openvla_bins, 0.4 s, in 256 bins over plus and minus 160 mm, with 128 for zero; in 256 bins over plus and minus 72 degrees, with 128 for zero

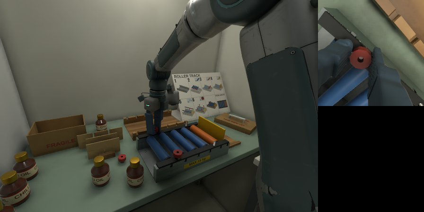R -10 98 617, -3 94 35, 57 -27 78, 29. Base. Camera 377, 3 -94 -34

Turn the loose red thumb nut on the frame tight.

128 128 128 128 128 128 124 128 128 128
